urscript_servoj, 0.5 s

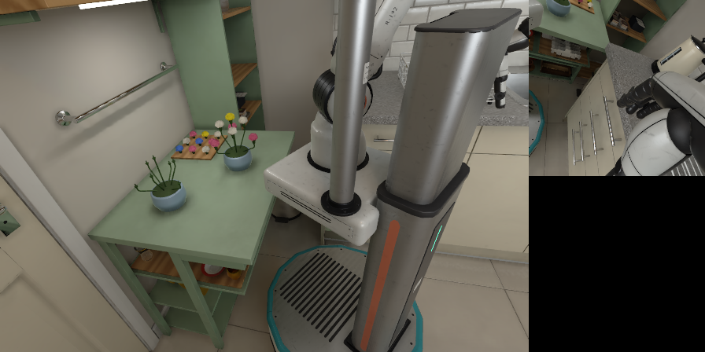R joints 124 22 97 -2 102 -165, -112 -434 280, 0 0 -100, 100 0 0, 136, tips 21 -16 175, 30 149 177, 6 149 178, -18 150 173, -40 147 146. Torso joints 562. Base. Camera -313 560 633, 64 -50 -58, -67 -74 -11
servoj([2.1609, 0.3844, 1.6905, -0.0291, 1.7838, -2.8766])
rq_move(0)
set_thumb([0.021, -0.016, 0.175])
set_index([0.030, 0.149, 0.177])
set_middle([0.006, 0.149, 0.178])
set_ring([-0.018, 0.150, 0.173])
set_little([-0.040, 0.147, 0.146])
set_torso([0.562])
set_base([0.000, 0.000, 0.0000])

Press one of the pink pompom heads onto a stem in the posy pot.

servoj([2.1617, 0.3867, 1.6931, -0.0264, 1.7785, -2.8770])
set_thumb([0.021, -0.015, 0.175])
set_index([0.030, 0.148, 0.177])
set_torso([0.519])
set_base([0.000, 0.000, -0.0004])
